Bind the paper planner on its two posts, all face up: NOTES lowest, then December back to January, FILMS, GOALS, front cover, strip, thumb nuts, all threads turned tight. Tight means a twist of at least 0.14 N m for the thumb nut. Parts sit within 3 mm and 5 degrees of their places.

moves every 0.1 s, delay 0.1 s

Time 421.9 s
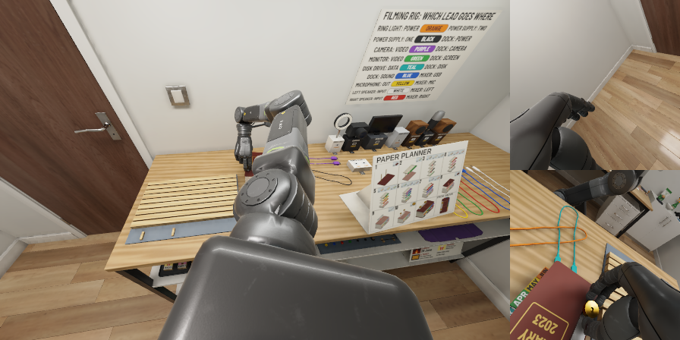C544 R494633397500600500496500400024t515528624i524566626m506566625r490543556l478542551e526553364 L410526163500600500597500475096t515512623i521394624m504394625r487393622l472396602e478514103 E423544

Ri500502500r500498502l500499502
Rt500498500r500499504l500499503
R499498499500494500500m500501500r500498507l501498506
R499496499500483500500t500498501l501499503
R498494499500468500500r500500504
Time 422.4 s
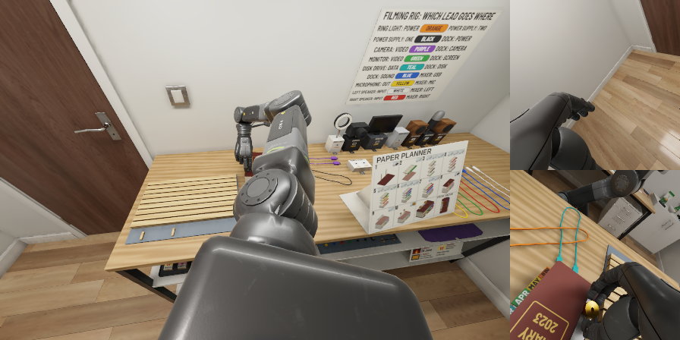C544 R494632397500600500506500400029t515525624i524569626m506569625r490541562l478540556e525553364 L410526163500600500597500475096t515512623i521394624m504394625r487393622l472396602e478514103 E423544

R498494499500454500500r500500502l500500502
R498495499500447500500r500500502
R498495499500444500500r500500502
R499495500500444500500r500500502l500500502
R499497499500444499500
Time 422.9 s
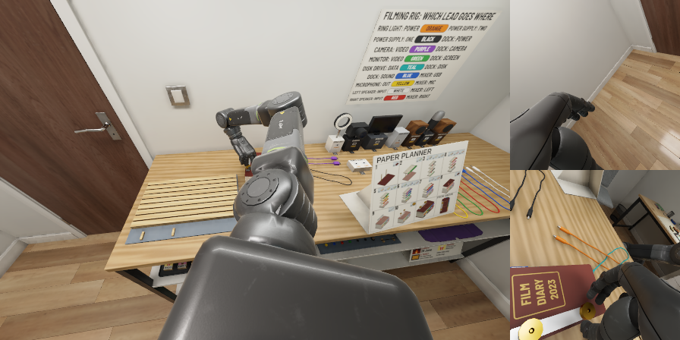C544 R494630397499600500582500443029t514525625i524569626m506569625r490541565l478540558e525553364 L410526163500600500597500475096t515512623i521394624m504394625r487393622l472396602e478514103 E423544

R499499499501443499500r500499501
R498499499501444500500l501499501
R498499499500444500500e524487493
R499499499500444500500
R499499499500443500500
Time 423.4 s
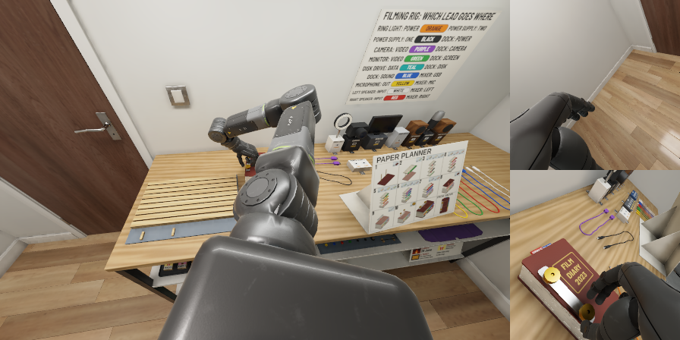C544 R494630397500600500592500538029t515525625i524569626m506569625r490540566l479539560e535547361 L410526163500600500597500475096t515512623i521394624m504394625r487393622l472396602e478514103 E423544

R500499499500444499500
R499499499500444500500e530477483
R499500499500444500500
R500501499500444501500
R500504499500444500500e523477480
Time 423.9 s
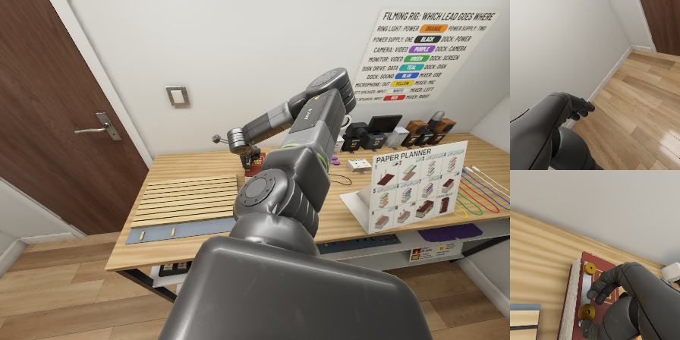C544 R494631397500600500518500598029t515525625i524569626m506569625r490540566l479539560e548535352 L410526163500600500597500475096t515512623i521394624m504394625r487393622l472396602e478514103 E423544

R500504500500451500500
R500505501500462501500
R501504501500477501500
R500502501500490501500
hold
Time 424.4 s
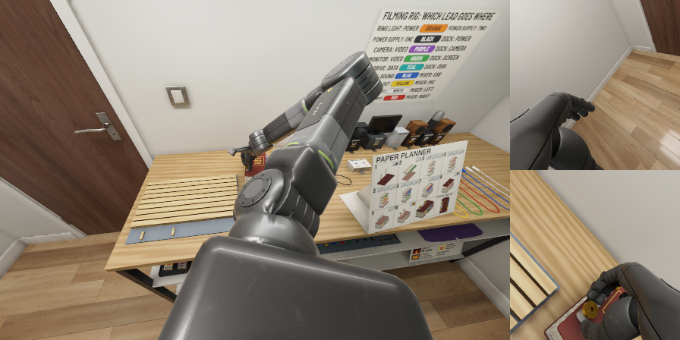C544 R494633396500600500461500592029t515525625i524569626m506569625r490540566l479539560e552529348 L410526163500600500597500475096t515512623i521394624m504394625r487393622l472396602e477514103 E423544

R499499501500500500500
hold
R499499500
Rt500504500i500496500m500497500
Rt500506500i500494500m500495500
R498498499500501500500
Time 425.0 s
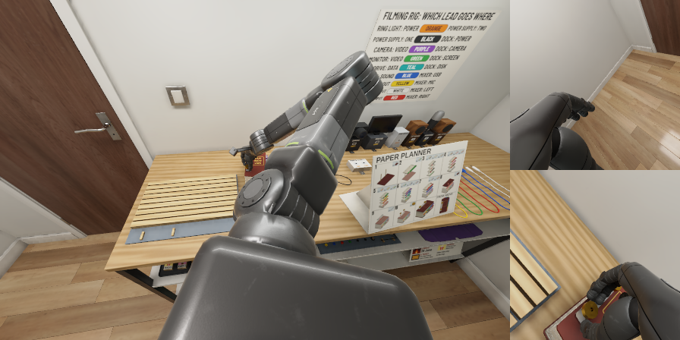C544 R494633397500600500461500592028t515525625i524568626m506569625r490540566l479539560e552529348 L410526163500600500597500475096t515512623i521394624m504394625r487393622l472396602e478514103 E423544

R498498499500504500500t501504499i500497499m500499500
R498498500500509500500t501511497i499494498m500496498r500500497l500501498
R498499500500516500500t502514496i499493498m500495498l501500497
R498499500500523500500t501512496i499494498m500496498r500500497
R498499501500536500500t502514496i499494498m500495498r500500497l501500497
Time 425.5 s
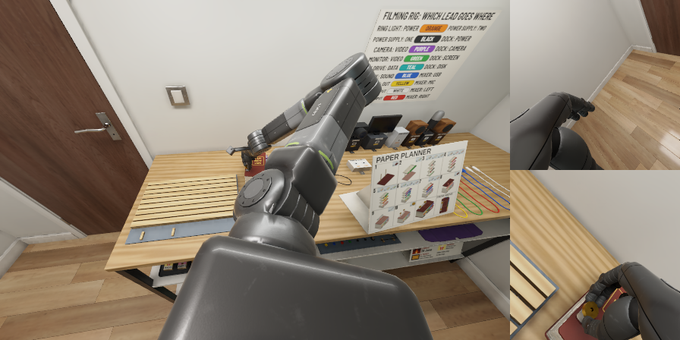C544 R494633396500600500477500597017t514531624i524562625m506564625r490540564l479539557e551531349 L410526163500600500597500475096t515512623i521394624m504394625r487393622l472396602e477514103 E423544

R498499501500547500500r500500497e485522515
R499499500500554499500t503516495i499493498m500493498l500500498
R499499500500556499500r500500497l500500498
R499499500500555499500l500500498
R499499500500555499500t503514496i498494498m500494498r500501497l500501498
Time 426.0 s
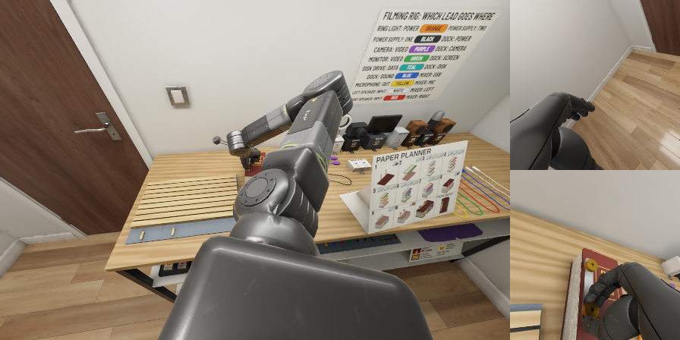C544 R494633396499600500558500581016t514531624i524561625m506564625r490540560l479539554e541543358 L410526163500600500597500475096t515512623i521394624m504394625r487393622l472396602e478514103 E423544

R499499500500556499500t503513497l500501498
R499499500500557499500t503512497i499495499m500495498r500501498
R499499500500555500500t502511497r500501499l500501499
R499499500499554500500t502509498i499496499m499496499r500501499l500501499
R499499500499555500500t502507498i499497499m499497499r500501499
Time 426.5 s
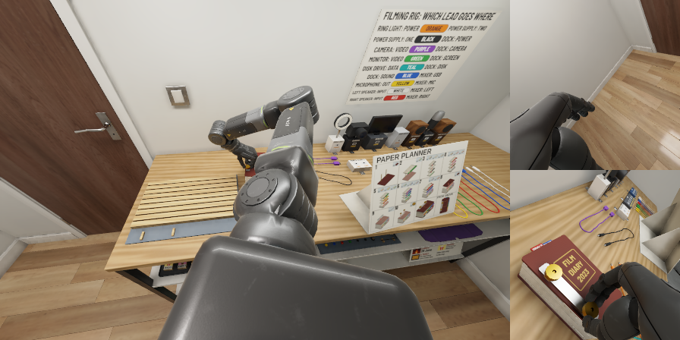C544 R494633397500600500600500497017t514531624i524562625m507564625r490541557l478541552e527551363 L410526163500600500597500475096t515512623i521394624m504394625r487393622l472396602e478514103 E423544

R499499500500555500500t502505499i499498499m500498499r499502500
R499499499500556500500t502504499r499501501l501500501
R499499499500555500500t501503499r500500502l501499502
R499499499500555500500t501506498i500496499m500497499
R499499499500553500500t501509498i499495499m499496499
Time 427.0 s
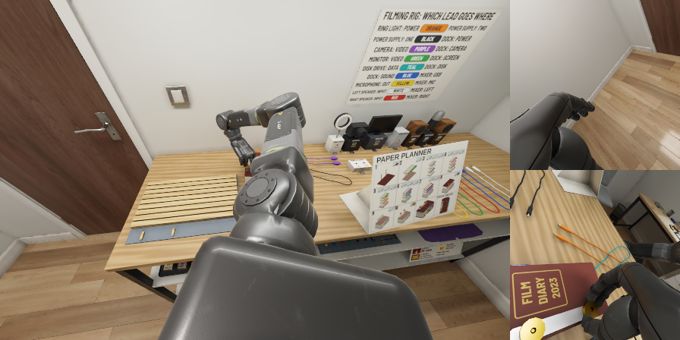C544 R494633397500600500553500415018t515531624i524563625m506564625r490542558l479541552e523554364 L410526163500600500597500475096t515512623i521394624m504394625r487393622l472396602e478514103 E423544

R499498499500545500500t501512497i499494499m499494498r500501499l500501499
R498498499500534500500t501514496i499493498m500493497r500501498
R498498499500519500500t501513496
Rt500510497i499495498m500495498l500500499
Rt500508498i499497499m499496499r499500499
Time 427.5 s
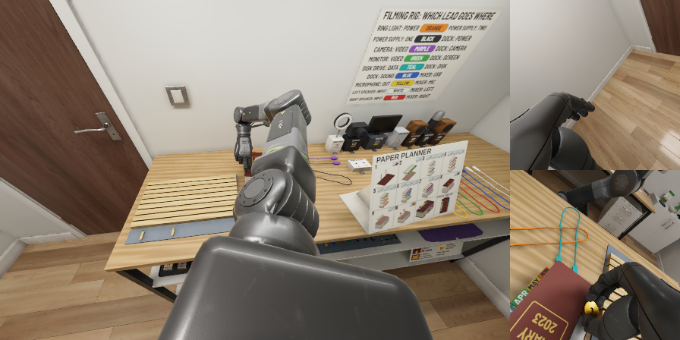C544 R494633397500600500496500400017t515531624i524562625m507564625r490543557l478542552e526552363 L410526163500600500597500475096t515512623i521394624m504394625r487393622l472396602e477514103 E423544

Rt500507498m499497499
hold
Rt500503499i499498499m500498499
Rt500501500i500499500m501500500r501500500
Rt500499500i500501500m500501500
Rt500499500i500502500m500502500
R499499500500500500500t500498500i500502500m500502500
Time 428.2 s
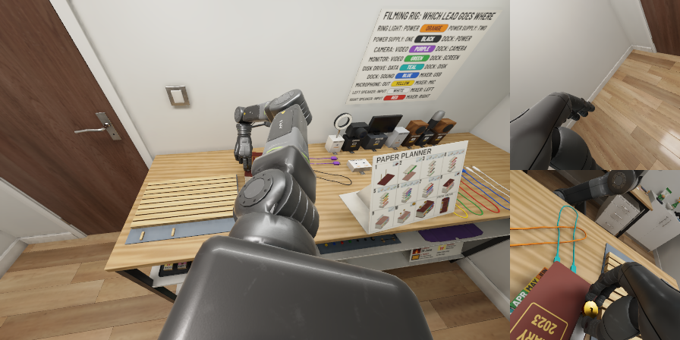C544 R494633397500600500496500400021t515529624i524564626m506565625r490542556l478541551e526552364 L410526163500600500597500475096t515512623i521394624m504394625r487393622l472396602e478514103 E423544

Rt500497500i500503500m500503500
Rt500497500i500504500
R499499499i500503500m500501500
Rt500498500r499500503l500500503
Rr500499503l500499503
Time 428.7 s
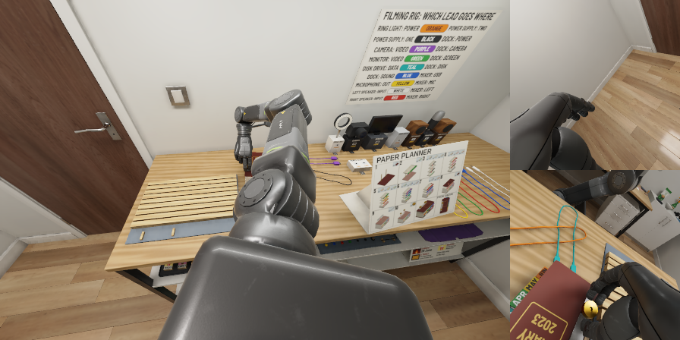C544 R494633397500600500496500400027t515526624i524568626m506568625r490542557l478541552e526552364 L410526163500600500597500475096t515512623i521394624m504394625r487393622l472396602e478514103 E423544

Ri499501500m500501500r500497504l501498506
Rr500498506
R499494499l500500503
R499486499l500500502
R499481499500492500500r500500502l500500502
